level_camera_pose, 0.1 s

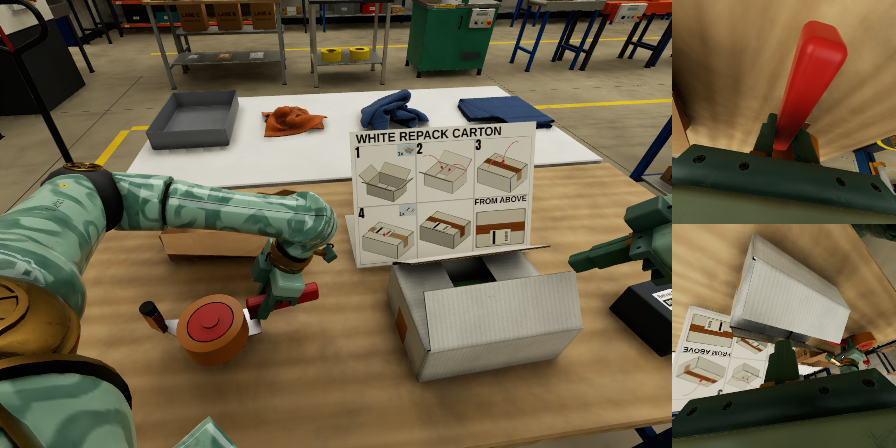R 341 339 309, -44 83 35, -61 0 -79, 0. L -136 510 356, -45 88 -12, 29 1 -96, 22. Base. Head 38 41. Camera 573, 0 66 75, 100 0 0
R585585327456583535439500421000 L466627339455588488529501404022 B500500500 E500500

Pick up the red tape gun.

L467616339454588487529501404000
